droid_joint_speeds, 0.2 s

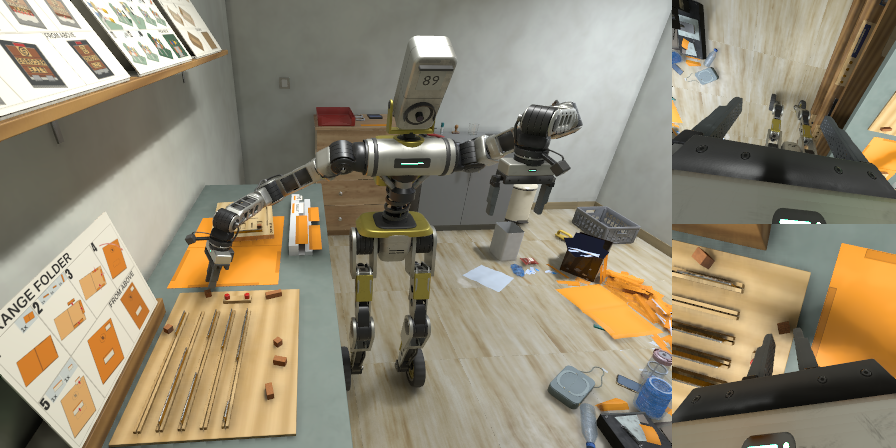R joints -30 54 41 95 -135 83 45, 279 -644 900, 15 -31 -94, -90 -44 0, 27. L joints 130 30 -110 81 -56 97 -133, 464 156 1226, 0 0 -100, 0 -100 0, 110. Torso joints 466. Base. Camera 1208 -337 1603, -87 7 -48, 8 100 2

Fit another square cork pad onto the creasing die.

[0.14, 0.04, -0.17, -0.26, 0.00, -0.16, -0.03, 0.76, 0.00, -0.01, 0.00, -0.01, 0.00, 0.00, 0.00, 0.00, 0.000, 0.000, 0.000, 0.00]
